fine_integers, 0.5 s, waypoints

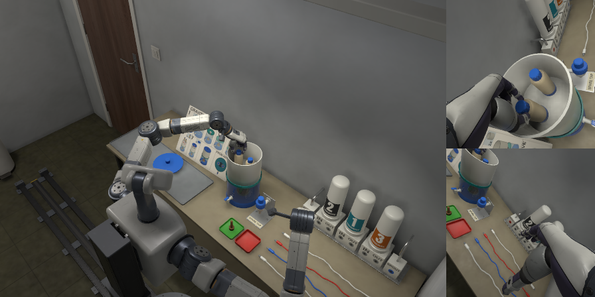R 419 -400 404, 0 0 -100, 92 39 0, 96, tips 15 -12 123, 21 106 124, 4 106 125, -13 107 122, -28 104 102. L 663 121 299, 1 0 -100, -74 68 -1, 14, tips 15 -27 124, 16 -66 125, 7 -45 63, -10 -43 56, -22 -42 51. Base. Camera -320 -764 1519, 52 53 -67, 71 -71 -1
41891,-40026,40362,-17312,-26211,-33,9600,1495,-1206,12306,2111,10566,12423,395,10633,12532,-1254,10669,12162,-2815,10436,10223,66340,12052,29911,-12636,28705,-93,1405,1463,-2676,12415,1591,-6632,12540,684,-4529,6284,-1048,-4304,5585,-2213,-4199,5058,0,0,0

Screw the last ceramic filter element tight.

41963,-39985,40339,-17311,-26204,-12,9600,1492,-1200,12307,2112,10562,12425,393,10631,12533,-1256,10666,12164,-2816,10434,10224,66421,12239,30368,-12682,28727,-16,1908,1697,-2445,12411,1614,-7086,12508,685,-4538,6286,-1069,-4330,5579,-2176,-4199,5050,1,-6,0
